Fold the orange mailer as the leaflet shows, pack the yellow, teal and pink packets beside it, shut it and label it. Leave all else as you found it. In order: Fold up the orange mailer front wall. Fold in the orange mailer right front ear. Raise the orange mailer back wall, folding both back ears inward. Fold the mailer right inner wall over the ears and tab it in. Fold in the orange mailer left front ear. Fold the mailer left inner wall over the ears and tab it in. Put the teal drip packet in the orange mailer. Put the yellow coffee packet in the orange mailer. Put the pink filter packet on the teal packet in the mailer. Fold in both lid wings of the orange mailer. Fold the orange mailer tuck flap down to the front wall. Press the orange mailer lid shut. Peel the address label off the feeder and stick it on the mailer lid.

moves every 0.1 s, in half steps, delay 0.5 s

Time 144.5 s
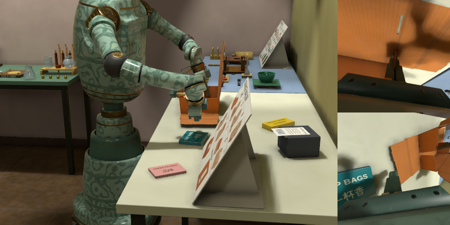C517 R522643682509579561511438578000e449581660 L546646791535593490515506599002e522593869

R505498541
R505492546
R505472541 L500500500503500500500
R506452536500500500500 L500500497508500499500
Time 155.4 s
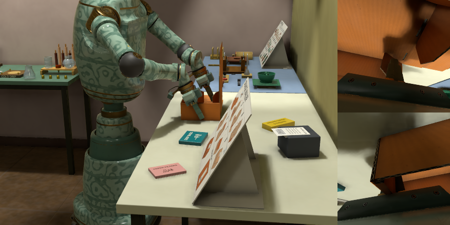C517 R530650714545589492517500598008e461581666 L549644763543590493516500599000e520601839

L483462575486504520500
L503488592482506527500
L513500598477506530500
L516504598475506529500
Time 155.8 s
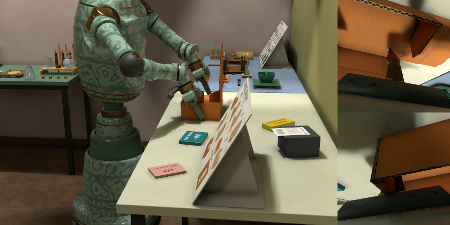C517 R530650714546589492517500599008e461581666 L541631769542590490518502598000e521600843

L517514597474506528500e440484628
L517522594469506526500e431480615
L518526592468506525500e434472599
L521524592468508525500e442468580
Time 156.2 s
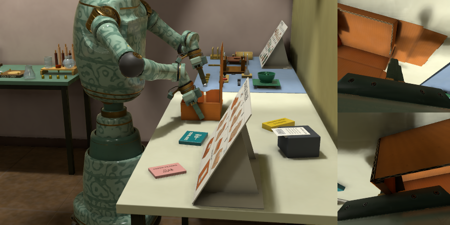C517 R530650714545589492517500599008e461581666 L541628786526594477519518596000e519598867

L523524590468508525500e454472560
L521522584471506522500e466480539
L513514553483504514500
R500500500
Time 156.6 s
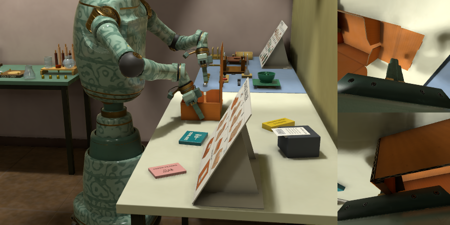C517 R530650714546589492517500599008e461581666 L545633809503589454517545587000e505593893

L498500499500500500500
hold
hold
R500500500505500497500 L500516497
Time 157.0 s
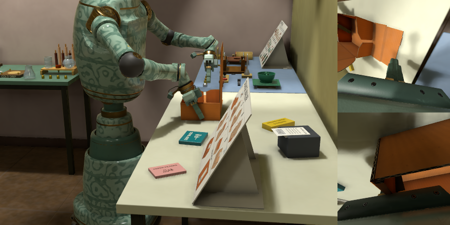C517 R530650714546589492517500599008e461582666 L549636823490579439513562578000e498588902

R500500500510500495500 L500532494
R500500497512500495500 L501540493
R500500497511500496500 L501538493
R501500498507500498500 L499536492
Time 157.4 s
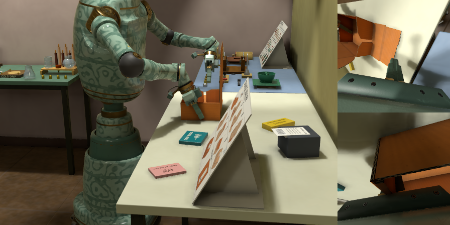C517 R530650714546589492517500599008e461582666 L549637823490579439513562578000e498588902

R501500498503500497500 L496532486
L495520478
L495506469
R500500500 L494496461
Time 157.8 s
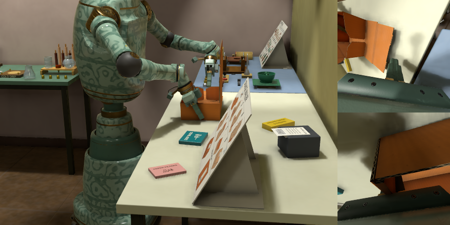C517 R530650714547588499517492598008e458581664 L549644822490579439513562577000e497593899

L492492454
R499500502496500499500 L494474458
R500502503490500499500 L493454465501500498500
R502500510490498499500 L491444461504500498500
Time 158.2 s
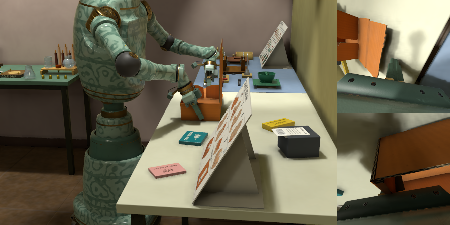C517 R530650714547588500517491598008e458581663 L549649817490579439513562578000e498596895

R502502504493498499500 L493444459508500499500
R500500503496498499500 L492446457515500497500
R500500503 L491450455521500497500
L491456452527500497500
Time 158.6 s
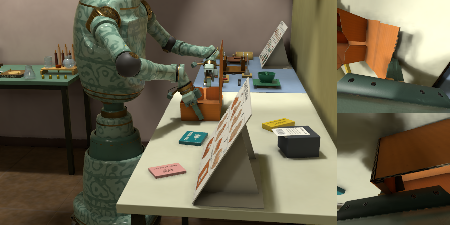C517 R530650714546589495517497598008e459581664 L547642808490580440514561578000e501597893

L492462451532502496510
L490468450535502496507
R502498504500498494500 L490474450535500496509e563478414
L490482450535500493500
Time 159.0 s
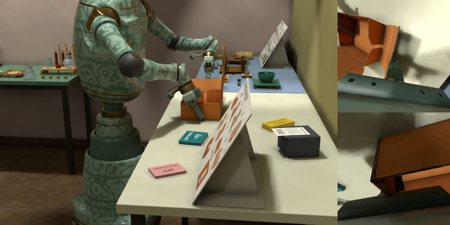C517 R530650714545589492517500598008e461582665 L546632800492585449514552584000e509594888

L492484451535500493512
L492486451535500493500
L491492452532500493508
L493510468520500496500
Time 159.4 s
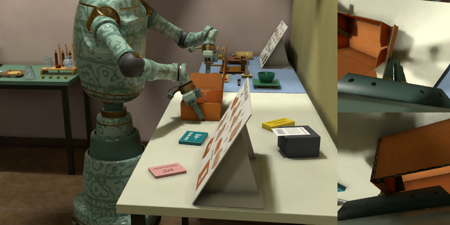C517 R530650714545589492517500599008e461582666 L544625790495596472516529594008e524588873

L497528482505500494508
L498538487498500487500
L496540486496500480512
L497542485495500475500e477544496
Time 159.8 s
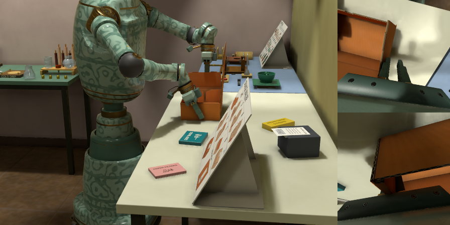C517 R530650714546589492517500599008e461582666 L542622779500600497517503599028e534580852

L497540485495502472497e474546496
L498540487496502470500
R502500501 L498542490499500470492
L500542494502500470500
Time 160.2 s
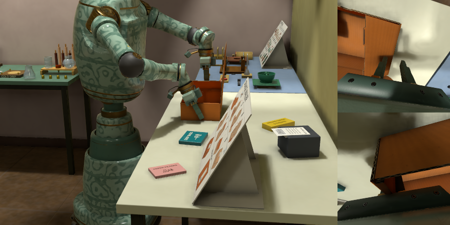C517 R530650714545589492517500599008e461582666 L542630775511599498516500599047e533584848

L502544501505502470496
L500542506509502474500
L499540507511502484500
L500530506508502491500
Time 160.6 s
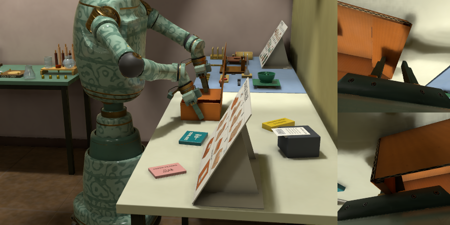C517 R530650714544589493517500599008e461582666 L542638772533594497517498599036e528592846

L500518506504500498490
L499516510502500501490
L499516510504500501490
L499514510500498503490
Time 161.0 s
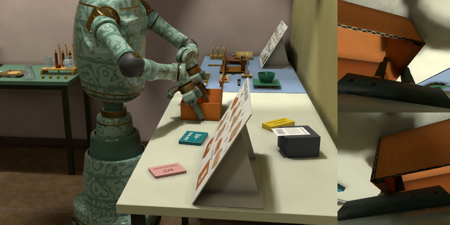C517 R530650714545589492517500599008e461582666 L542644773547588501517490598033e524597844

L501514511495498503490
L501512508493498505491
L501512508492500503500
L500510506496500502500
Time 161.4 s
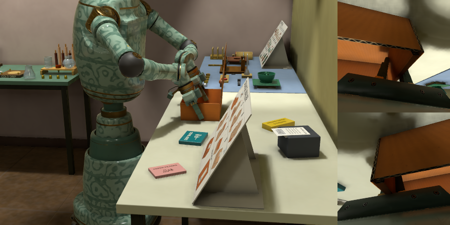C517 R530650714544589492517501599008e461581666 L542645773549587499517491598023e524597846

hold
hold
L499514502
L499520502
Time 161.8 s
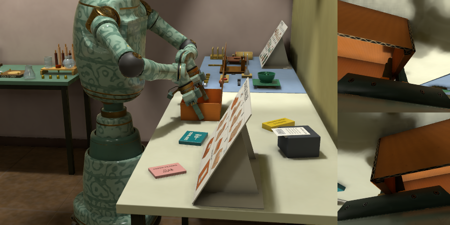C517 R530650714544589493517500599008e461581666 L542645774547588491517501599010e524597851

L499528502
L500536503
L499538504
L499538504
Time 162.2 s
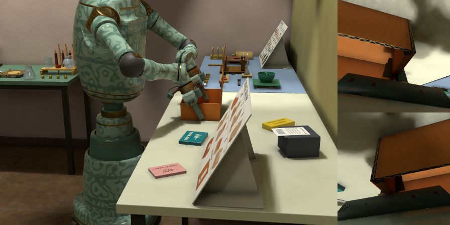C517 R530650714544589492517500599008e461582666 L542646774547588492517500599010e524597851

L499538504
hold
L502534504
hold
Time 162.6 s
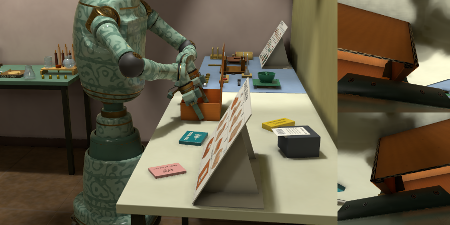C517 R530650714544589492517500599008e461581666 L542649774547588492517500599010e523598851

hold
hold
L503506503500500494506
L499482504e503496505
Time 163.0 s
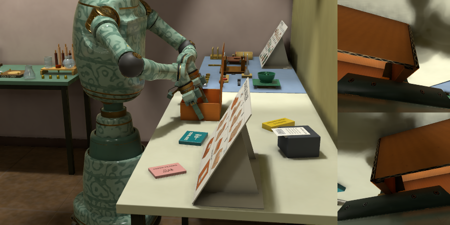C517 R530650714544589492517500599008e461582666 L542650774545589492517500599010e523598851

L476478506e499500507
L448488511
L436496511
L441498510
L462500507
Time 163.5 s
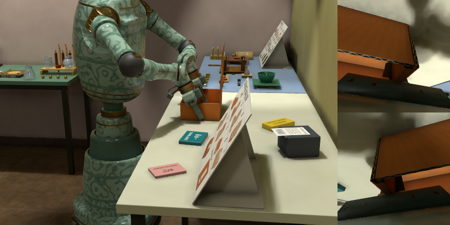C517 R530650714545589492516500599008e461582666 L542648775544589493517500599016e523598851

L490502502
L525502495
L552502492
L564500489e521474500
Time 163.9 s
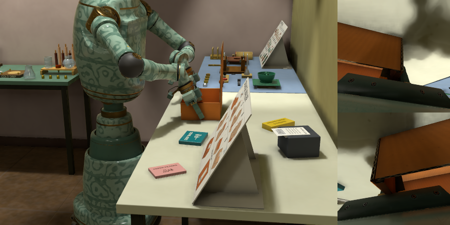C517 R530650714546589492517500599008e461582666 L530647777547588492517500599016e520601852

L560498491
L538500496
L513502500
L500504503
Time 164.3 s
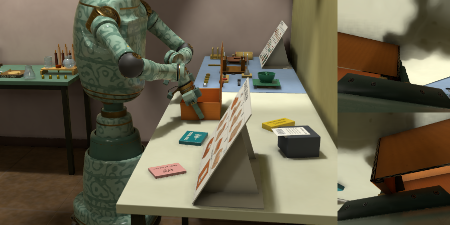C517 R530650714546589492516500599008e461582666 L532647776547588492517500599016e521601852

L499506504
L500512503
L499518502
L499522502
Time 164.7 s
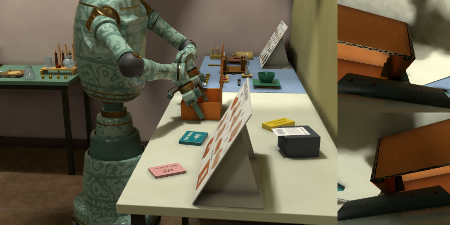C517 R530650714546589492517500599008e461582666 L542647775547588492517500599016e523597852

L499528502
L500536503
L499540504
L500540506
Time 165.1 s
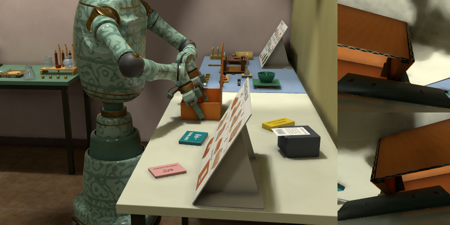C517 R530650714545589492517500599008e461582666 L543649775547588492517500599016e523598852

hold
hold
hold
L503522505
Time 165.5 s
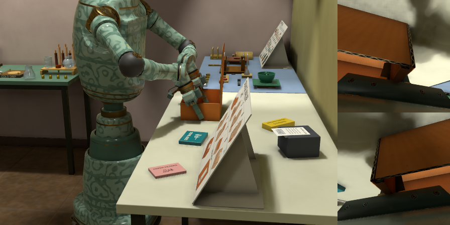C517 R530650714544589492517500598008e461581666 L542650775544589491518501598016e523598852

L503508505
L505496504
L503488503
L504496501
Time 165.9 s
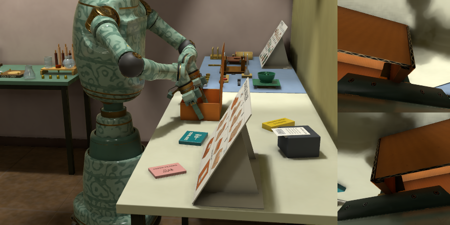C517 R529650714544590492517500598008e461582666 L542650775542590491518501598016e523598852

L503512500
L500522500e498502499
L499530502
L497538503
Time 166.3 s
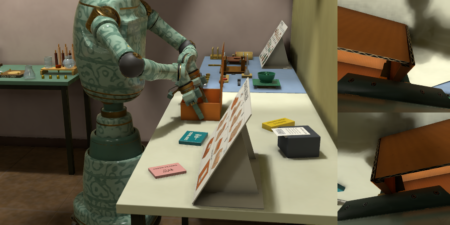C517 R530650714545589492517500599008e461582666 L542649775544590492517500599016e523598852

L499544504
L499544504
L500542506
hold
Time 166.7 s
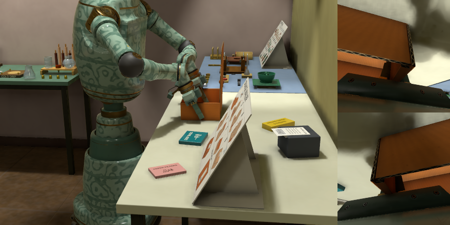C517 R530650714545589492517500598008e461582666 L543649775545589492517501598016e523598852

hold
R506498500498498493517 L502514501501498490510
R502490501 L500488500
R482462503 L489462501
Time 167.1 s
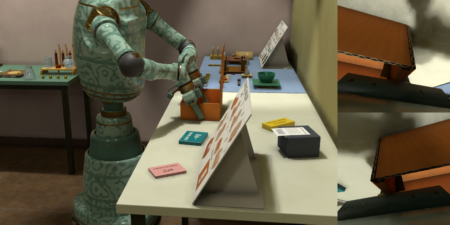C517 R530650714544590492518500598008e462582666 L542650775543590491518501598016e523598852

R462428504 L472438502e507490495
R452410504501502498500 L464428506
R456416499502508501512e484456476 L465430507
R468444475506526505500e486462480 L466432505
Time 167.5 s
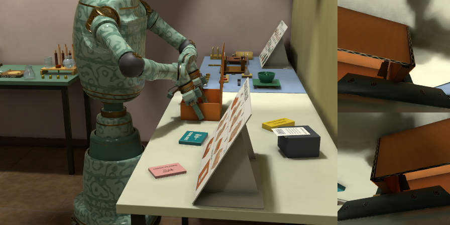C517 R529648715545589492517500599025e461582666 L542648775543590492517501599026e523598852

R479472451512544508508e479472482 L468436504
R490494438516554509500e478480486 L479460503
R498502435516556511512
R499508436516556511500 L499498502
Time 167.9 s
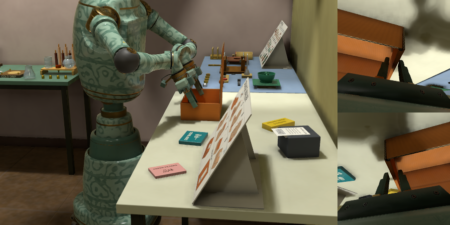C517 R521632715546588492519499598037e457574660 L535635776546588491517501599026e525596851

R498508435515556510512
R498508435516556509500
R499508436516556509508
R500506439513554509500 L500500500
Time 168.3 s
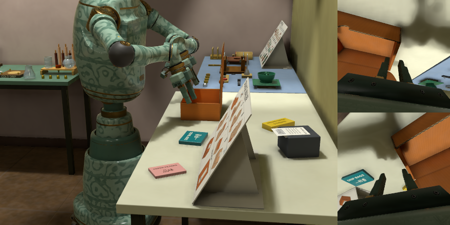C517 R519629701534593486558491581057e452569657 L531627777547588491517501599026e527593849

R498506441513554509512
R498506438515554510500
R498508438516556509508
R498508441516556509500
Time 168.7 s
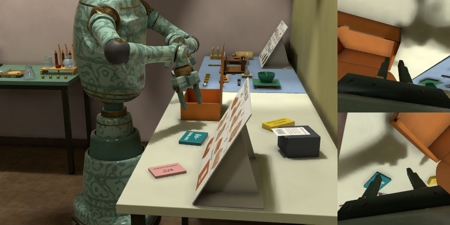C517 R518631689523596485584488553077e449567655 L531627777546588492517500599026e527592849

R500506442515554510512
R501506440513554509500
R502506446515550507500
R499502467509532505500
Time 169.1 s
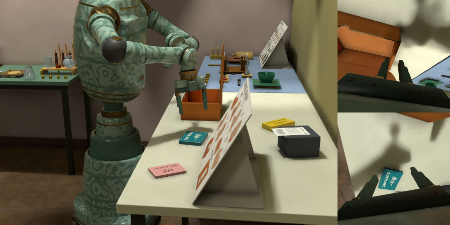C517 R518633674509599490599492507097e447565654 L531627777546588492517500599026e527592849

R499500489
hold
hold
hold
